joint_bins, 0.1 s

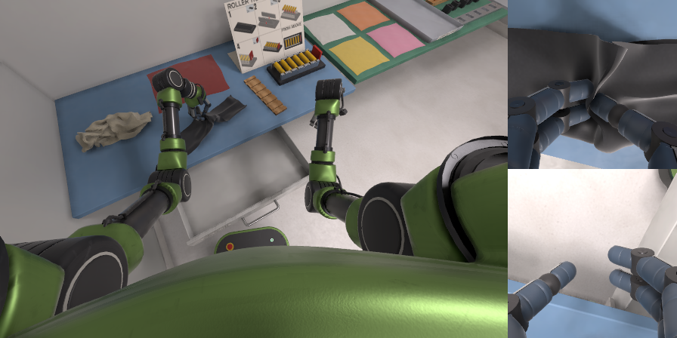R joints 12 16 103 -20 -84 -152, 582 -371 862, 0 0 -100, -70 71 0, 28, tips 0 -23 146, 12 22 147, -12 22 147. L joints -3 32 80 31 -85 132, 685 135 867, 0 0 -100, 57 -82 0, 0, tips 0 6 141, 12 -7 144, -12 -7 144. Torso joints 561. Base. Head -9 66. Camera 94 -9 1544, 40 -6 -91, -15 -99 0

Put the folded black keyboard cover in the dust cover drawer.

128 128 128 128 128 128 57 128 128 128 128 128 128 128 128 128 128 130 131 128 124 131 0 128 128 128 128 128 128 128 128 128 128 128 128 128 128 128
